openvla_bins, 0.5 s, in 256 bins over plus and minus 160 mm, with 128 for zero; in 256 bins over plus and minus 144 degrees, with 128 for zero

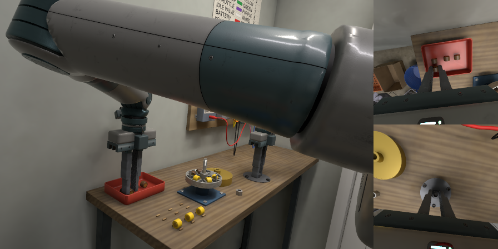R 272 189 981, -10 98 18, 64 -8 76, 24. L -159 177 712, -10 98 17, 64 -7 76, 18. Base. Camera 349, 9 -98 -18

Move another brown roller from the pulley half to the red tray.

128 128 128 128 128 128 0 128 128 128 128 128 128 56 128 128 128
